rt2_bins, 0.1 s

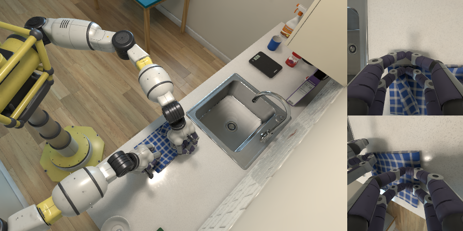R 837 -67 939, 27 45 -85, -43 -73 -53, 0, tips 30 -8 234, 29 10 234, -29 9 233, -29 -9 233. L 1009 50 948, 36 -7 -93, -50 -86 -12, 0, tips 30 12 234, 29 -10 235, -29 -10 234, -29 12 234. Camera 961 -421 2160, -6 47 -88, 96 28 8

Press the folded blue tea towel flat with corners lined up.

0 128 128 128 128 128 128 255 128 128 128 128 128 128 128 128 128 128 128 128 128 129 128 128 128 128 255 128 128 128 128 128 128 128 128 128 128 128 128
